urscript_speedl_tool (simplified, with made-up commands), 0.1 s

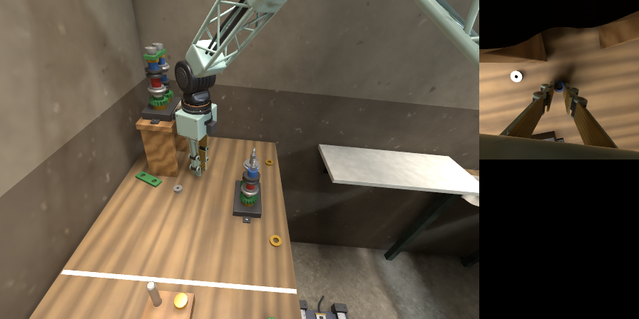R -107 536 616, 0 100 1, 38 0 92, 26. Base. Camera 566, 5 62 78, 100 -8 0

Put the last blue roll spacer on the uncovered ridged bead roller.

speedl(in_tool([0.000, 0.000, 0.000, 0.00, 0.00, 0.00]), a=5)
rq_move(239)
set_base([0.000, 0.000, 0.00])
